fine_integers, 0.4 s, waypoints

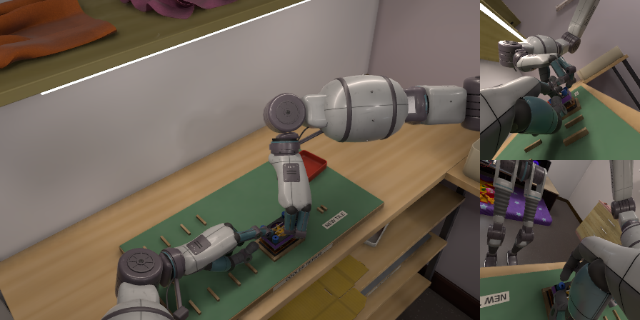R 586 -31 65, -1 0 -100, -77 64 0, 10, tips 24 37 133, 26 80 135, 9 54 93. L 623 91 23, -1 -61 -79, 0 79 -61, 0, tips 44 -96 117, 40 -137 149, 7 -50 80. Base. Camera 135 471 799, 61 -48 -63, -64 -77 -3
58614,-3106,6546,13246,-28426,-15,1003,2437,3670,13277,2599,7993,13506,887,5432,9275,62315,9137,2341,-49,-29661,10094,0,4400,-9576,11739,4009,-13654,14915,743,-5031,8015,0,0,0

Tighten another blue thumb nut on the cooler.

58723,-3061,6280,13242,-28430,-11,861,2438,3876,13277,2649,7693,13506,887,5518,9200,62244,9091,1239,-111,-29956,9396,0,4399,-9569,11736,3830,-11527,15502,743,-5033,8003,0,-8,-1
